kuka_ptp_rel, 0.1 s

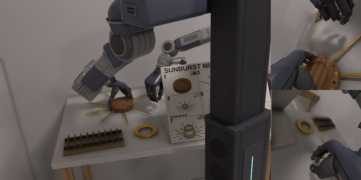R joints 46 69 -109 84 108 -53 -74, 423 -101 865, 2 1 -100, -17 99 1, 10, tips 15 34 124, 24 59 125, 7 60 125, -10 41 65, -21 40 59. L joints 10 54 -61 41 81 -62 -69, 574 11 831, 0 -1 -100, -13 99 -1, 96, tips 15 19 119, 21 -111 122, 3 -110 124, -13 -104 122, -28 -101 104. Torso joints 647. Base. Camera -626 634 1479, 79 -47 -40, -54 -84 -9

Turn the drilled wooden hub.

R: PTP_REL {A1 4.75, A2 -0.09, A3 -0.61, A4 1.46, A5 -0.56, A6 -0.32, A7 -0.89}
R: GRIP(10.0)
L: PTP_REL {A1 0.81, A2 -0.38, A3 0.12, A4 1.27, A5 -0.37, A6 0.44, A7 1.13}
L: SET_thumb({thumb_x 0.1, thumb_y 2.6, thumb_z -1.3})
L: SET_index({index_x 0.0, index_y -1.5, index_z -1.2})
L: SET_middle({middle_x -0.1, middle_y -1.5, middle_z -0.8})
L: SET_ring({ring_x 0.0, ring_y -1.2, ring_z -1.2})
L: SET_little({little_x 0.0, little_y -1.0, little_z -1.0})
